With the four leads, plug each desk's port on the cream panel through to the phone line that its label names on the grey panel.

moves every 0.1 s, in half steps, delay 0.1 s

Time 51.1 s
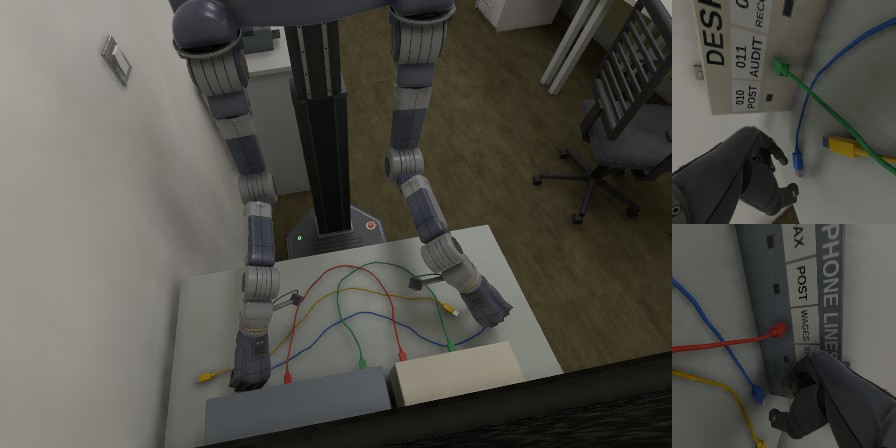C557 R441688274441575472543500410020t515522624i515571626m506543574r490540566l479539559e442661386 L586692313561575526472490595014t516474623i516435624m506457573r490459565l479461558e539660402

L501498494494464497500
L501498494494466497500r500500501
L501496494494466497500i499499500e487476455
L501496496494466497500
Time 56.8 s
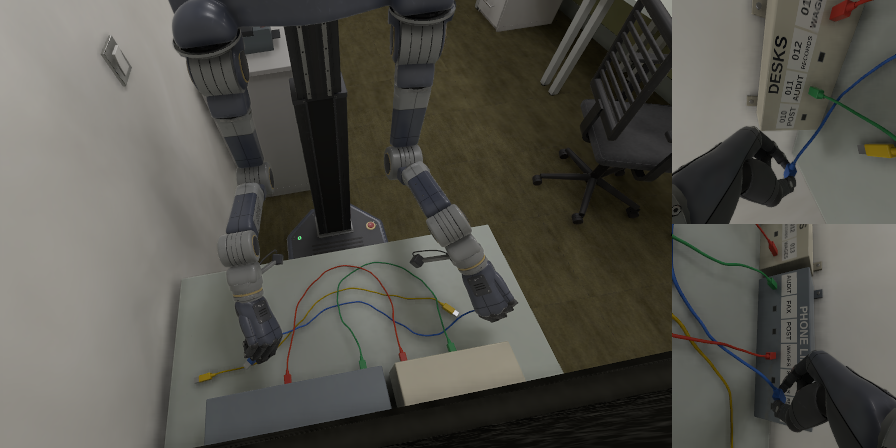C557 R450675285461576448578498438003t515534624i516560625m507545564r490542557l478542552e438664396 L582675307565576497502503600002t516466624i517441625m507455563r490458556l478458551e540662406

R528498505500478500500 L490500500498536500500
R528502505500476498500 L488504500498536500500
R530506505498476498500 L488506500500538502500
R530506505498476498500 L488506500500538502500
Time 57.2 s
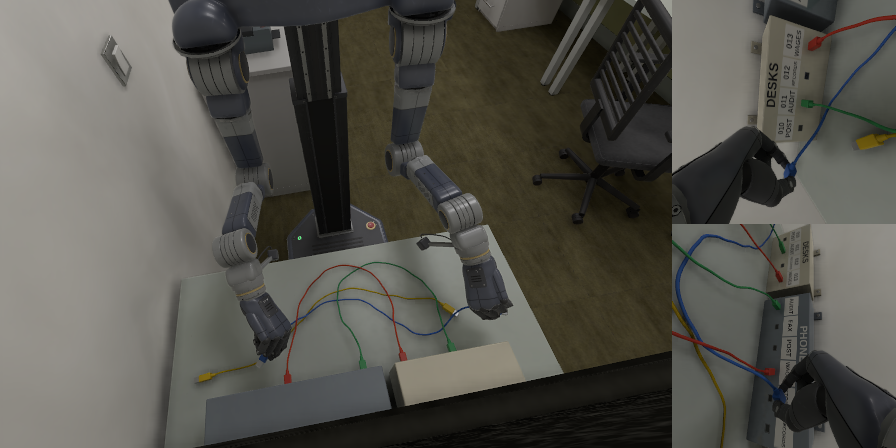C557 R456675285469576443587498451003t515534624i516560625m507545564r490542557l478542552e437664396 L580675307562576481525503597002t516466624i517441625m507455563r490458556l478458551e541663411

R528508505500476498500 L488506500498536500500
R528506503500478498500 L488506500498536500500
R530506503500478500500 L488506498500538500500
R530506505500476500500 L490506498500538500500
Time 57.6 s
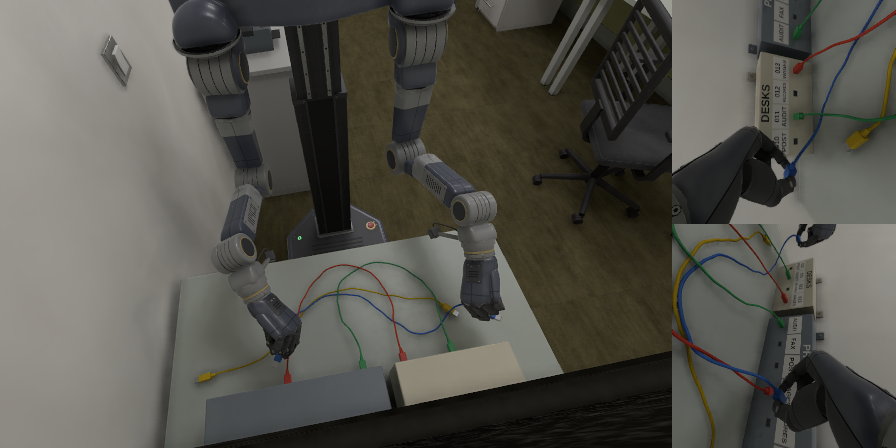C557 R463677286483576438595496469003t515534624i516560625m507545564r490542557l478542552e437663394 L577677305553576462554504584002t516466624i517441625m507455563r490458556l478458551e543664413

R530506503498476498500 L490506498498538502500
R530506503498476498500 L490504498498538502500
R528506505500476500500 L488504498498536500500t504483494r499499500
R526506502500478500500 L488506498500536500500
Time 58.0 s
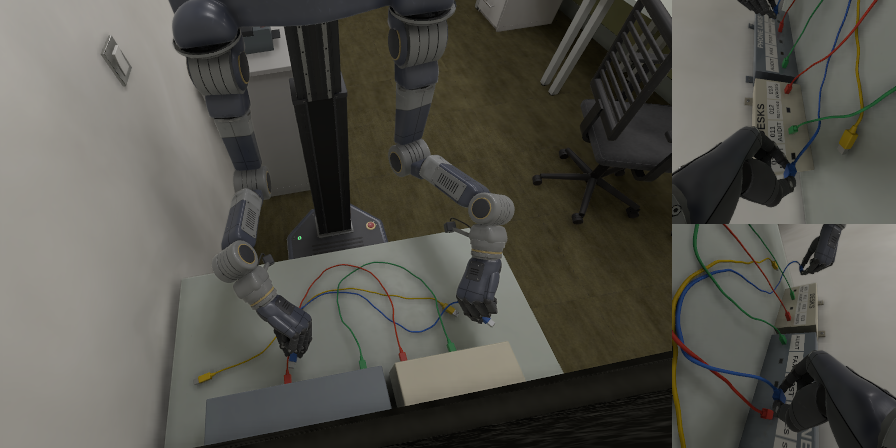C557 R471679286495576435599495487003t515534624i516560625m507545564r490542557l478542552e437663392 L574678304539576448576505565002t516466624i517441625m507455563r490458556l478458551e545663411

R524508500500480498500 L490506498500538500500
R521510497500480498500 L490506498498538500500
R515512494500484500500 L491508494498534500500
R510514491498488500500 L495512493500532500500
